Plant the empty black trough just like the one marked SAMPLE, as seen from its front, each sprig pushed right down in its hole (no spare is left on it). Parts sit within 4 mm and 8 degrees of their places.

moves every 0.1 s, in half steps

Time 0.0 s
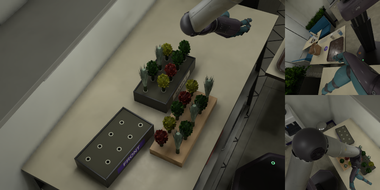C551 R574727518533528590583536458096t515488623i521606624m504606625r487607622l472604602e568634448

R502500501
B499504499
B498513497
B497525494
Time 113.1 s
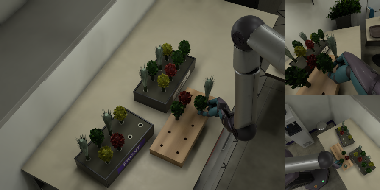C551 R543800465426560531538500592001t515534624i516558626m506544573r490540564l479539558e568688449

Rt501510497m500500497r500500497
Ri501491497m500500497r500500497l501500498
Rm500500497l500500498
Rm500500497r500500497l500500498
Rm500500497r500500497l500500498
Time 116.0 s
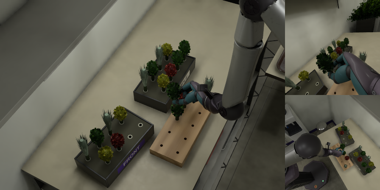C551 R514765452421561507509500600001t515535624i516558626m507544566r491540559l479538554e566651436

R379522460501472502500
R380534464500474500500
R389542471500478500500
R400546477500482500500
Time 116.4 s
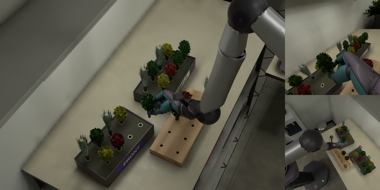C551 R492770445421561494493500600001t515535624i516558626m507544566r491540559l479538554e559658433

R425540485
R449530490
R475516497
R491506499
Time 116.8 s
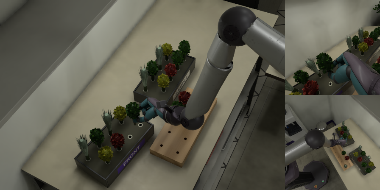C551 R481777443421561491488500599001t515535624i516558626m507544566r491540559l479538554e555665431

hold
hold
hold
R492508490
R482518481498500501500
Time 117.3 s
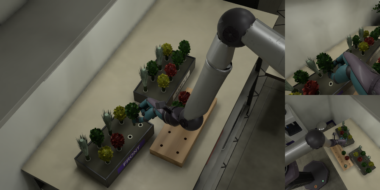C551 R480777442421561491488500599001t515535624i516558626m507544566r491540559l479538554e554666430

R477532475496500501500
R478538477496500501500
R487538484496500500500
R494532491
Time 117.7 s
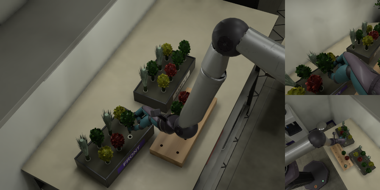C551 R476783439421560490488501599001t515535624i516558626m507544566r491540559l479538554e551673428

R499526498
R502524499
R503520501
R503516501
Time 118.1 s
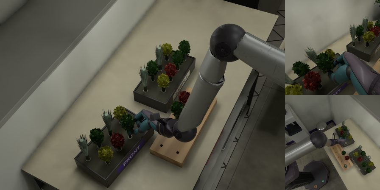C551 R476788438421560489488503599001t515535624i516558626m507544566r491540559l479538554e550677428

R503508501
hold
R502500499
hold
hold
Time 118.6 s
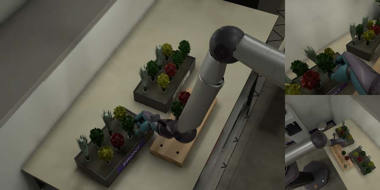C551 R476790438421560489488502599001t515535624i516558626m507544566r491540559l479538554e550678428

R502508499
R502516499
R502524499
R502522499
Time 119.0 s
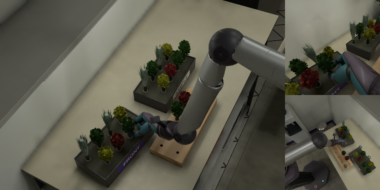C551 R476792438421560489488502599001t515535624i516558626m507544566r491540559l479538554e550681428

R503516501
R503506501
hold
R502498499
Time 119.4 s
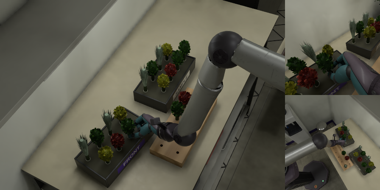C551 R476794438421560489488502599001t516535624i516558626m507544566r491540559l479538554e549683428

hold
hold
Rt500507498i501493498
Rt500502499i500498499
Rt500499500i500501500
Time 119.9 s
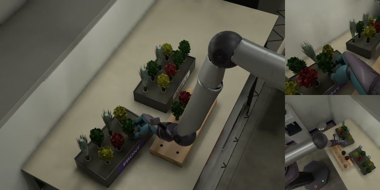C551 R476794438421560489488502599002t515534624i516559626m507544566r491540559l479538554e549682428

Rt500497500i500503500
Rt500495500i499505500
Rt500489500i499511500m500499503r500500503l500500503
R503498501t500492500i499509500m500498504r500500504
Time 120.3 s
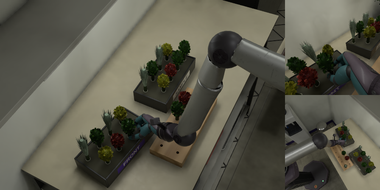C551 R476794438421560489488503599010t515529624i515564626m507544567r491540559l479538554e549682428

Ri500505500m500498504r500499503
Rt500499500i500501500m500500502r500500502l500500502
Rm500500502r500500502
Rm500500502
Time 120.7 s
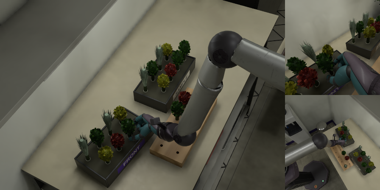C551 R476794438421560489488502599017t515524624i515570626m507542571r491539564l479538558e549682428

Rm500500502r499500502l500500501
hold
Rm500501501l500501501
Rm500501501r500501501l500501501
Rr500501501
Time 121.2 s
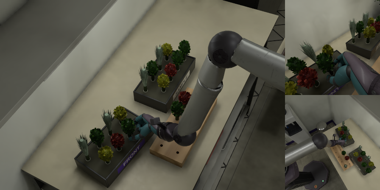C551 R476794438421560489488502599017t515524624i515570626m507542573r490539565l479539559e549682428

Rm499501501
hold
R504496500m500501501
R516488502
R529478503
R543466506
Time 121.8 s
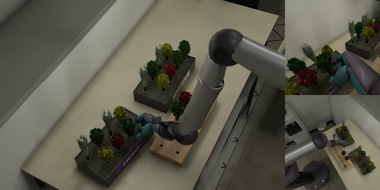C551 R478792438421560489488503599018t515524624i515570626m507544574r490540566l478539560e550680429

R555458508501502502500
R571446510501510502500
R588438510500522500500
R599440510500532500500
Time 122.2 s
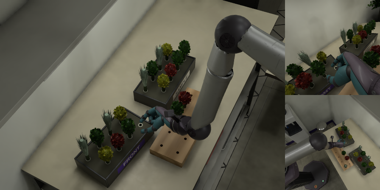C551 R490784440420560494494502600018t515524624i515570626m507544574r490540566l478539560e554671432

R605448510502538499500
R606462512502542499500
R606474512502544499500
R604486512502544499500
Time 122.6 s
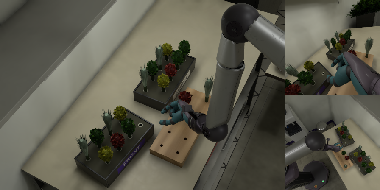C551 R506776442421561511515502599018t515524624i515570626m507544574r490540566l478539560e557664433

R605498514502544499500
R604514519502544499500
R598530523503542501500
R577548525503536501500
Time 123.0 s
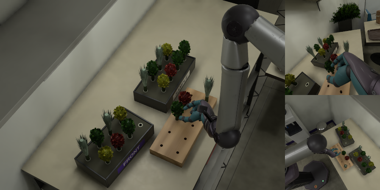C551 R527777446428561535544500590018t515524624i515570626m507544574r490540566l478539560e558668436

R548560524502528499500
R523560519
R505548513500508500500
R499528507
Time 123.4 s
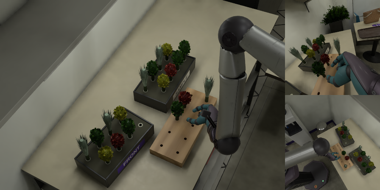C551 R533788450433560544555500584018t515524624i515570626m507544574r490540566l478539560e557679437

hold
hold
hold
R488512509
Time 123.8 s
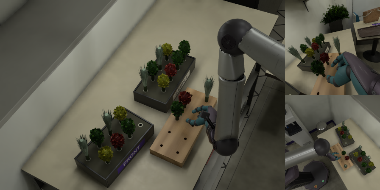C551 R532789451433560544555500584018t515524624i515570626m507544574r490540566l478539560e556680437

R473524519
R457538528
R452542532
R457538528
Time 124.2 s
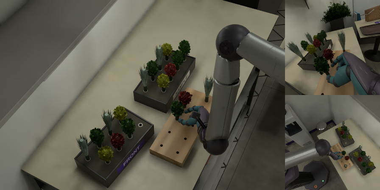C551 R526795455433560544555500583018t515524624i515570626m507544574r490540566l478539560e556685437

R468528522
R480518514
R488512509
hold
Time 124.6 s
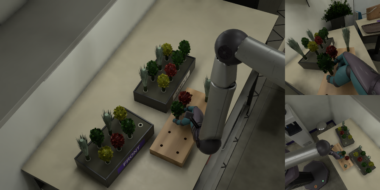C551 R521800458433560544555500583018t515524624i515570626m507544574r490540566l478539560e555688436

hold
R500500500
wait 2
Rt500505500i500494500
hold
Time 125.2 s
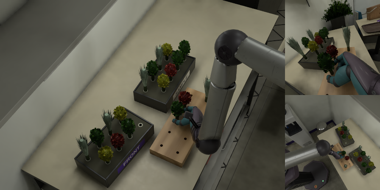C551 R520800459433560544555500584017t515525624i515569626m507544574r490540566l478539560e555689436

Ri500494500
Rt500504500i500494500
Rt500504500i500494500
Ri501493500
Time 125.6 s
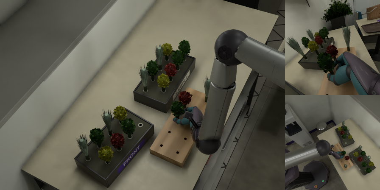C551 R520800459433560544555500584007t515530624i515561626m507544574r490540566l478539560e555689436

Rt500504500i501493500
Rt499504500i500498499
R502498499t500504500
Rt500503499i501492498
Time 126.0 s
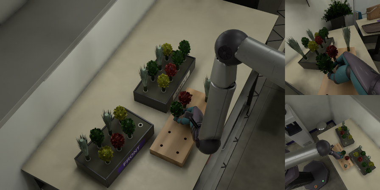C551 R520800459433560544555500584003t515533625i516559626m507544574r490540566l478539560e555689436

Rt501507498i502487497m500500497r500500497l501500498
Rt501507497i502486496
Rm500500497r500500497l501500497
Rt501508497m500500497r500500497l501500497
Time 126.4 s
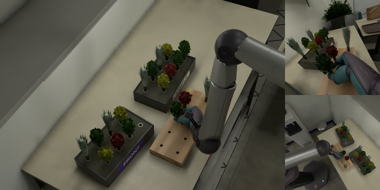C551 R520800459433560544555500583003t515532624i516556626m507544571r490540563l479539557e555689436

Ri502490497m500500497
Rm500500497r500500497l500500498
Rm500500497r500500497l500500498
hold
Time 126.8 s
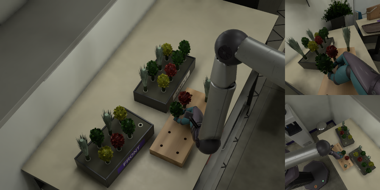C551 R520800459433560544555500584002t515533624i516556626m507544568r490540560l479539555e555689436

Rt501508498i501489496m500500497r500501498l501499500
Rl501499500
Rm500500499
Ri501491497
hold
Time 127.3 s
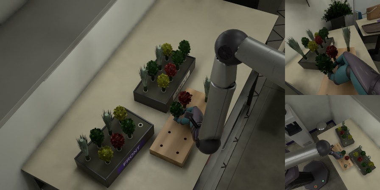C551 R520800459433560544555500583002t515533624i516556626m507544565r490541558l479539554e555689436

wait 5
R502484499
R502470499
R502454499
R502446499
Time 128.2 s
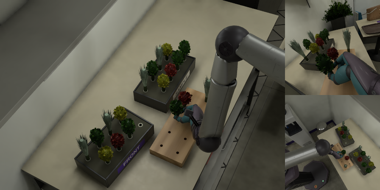C551 R520797459433560544555500584003t515533624i516556626m507544565r490541558l479539554e556685437

R497436497500492500500
R490432496500482500500
R474436493500470500500
R458448493500462500500
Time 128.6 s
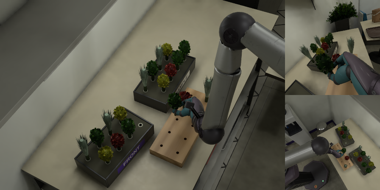C551 R518784457430561537547500588003t515533624i516556626m507544565r490541558l479538554e557673437

R448458493500458500500
R442466495500458500500
R441472498500458500500
R438476497500458500500
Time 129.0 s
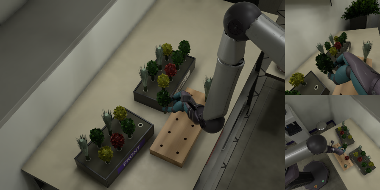C551 R507778456423561518523500597003t515533624i516556626m507544565r490541558l479538554e559665436

R432482497500458500500
R428488497500462500500
R435498498501474502500
R452504498501486502500
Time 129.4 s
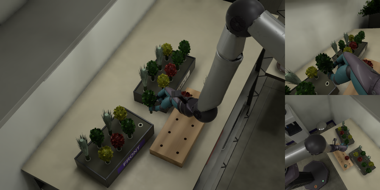C551 R494776455421561500500500600003t515533624i516556626m507544565r490541558l479538554e560663436

R473504498
hold
hold
R502500499
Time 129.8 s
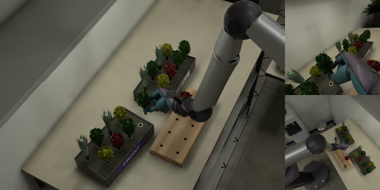C551 R491777455420560498498500600003t515533624i516556626m507544565r490541558l479538554e559664436

hold
R501502497
R493510492498500501500
R481520484496500501500
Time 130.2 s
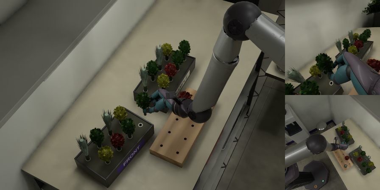C551 R490778454420560498498500600003t515533624i516556626m507544565r490541558l479538554e559665436

R475532480495500504500
R477538481495500504500
R487538488495500504500
R493532494
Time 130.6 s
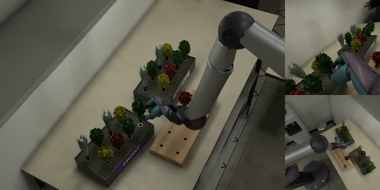C551 R486785451419558496498503600003t515533624i516556626m507544565r490541558l479538554e556672435

R499526498
R502522499
R503520501
R503518501
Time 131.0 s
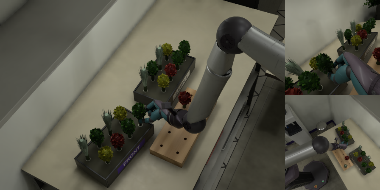C551 R486789451419558496498504600003t515533624i516556626m507544565r490541558l479538554e555677435

hold
hold
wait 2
R502508499
R502516499
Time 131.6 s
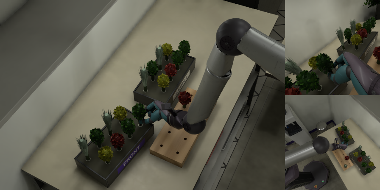C551 R486790451419558496498503600003t515533624i516556626m507544565r490541558l479538554e555679435

R502524499
R502522499
hold
hold
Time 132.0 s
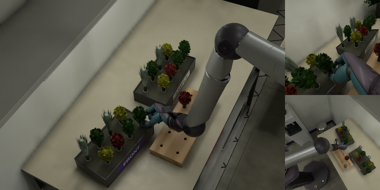C551 R486794451419558496498503600003t515533624i516556626m507544565r490541558l479538554e555682435

hold
R502498499
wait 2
Rt501504499i501495499
Rt501500500i500499500
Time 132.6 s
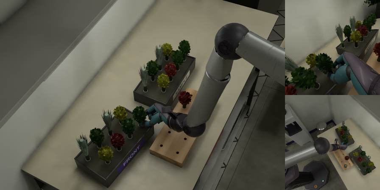C551 R486794451419558496498503600003t515532624i516557626m507544565r490541558l479538554e555682435

Rt500498500i500502500
Rt500496500i500504499
Rt500490500i499514499m500500502r500500502l500500501
Rt500489500i499514499m500499505l500500502
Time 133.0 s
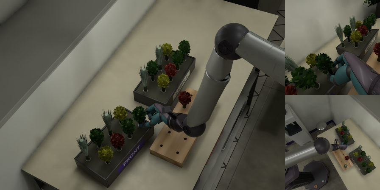C551 R486794451419558496498503600014t515525624i515565626m507544566r490541559l479538554e555682435

Rt500495500i499509500m500500504r500501504l500501504
Rt500501500i500502500m500501504r500500504
Ri500499500m500501503l500500503
hold
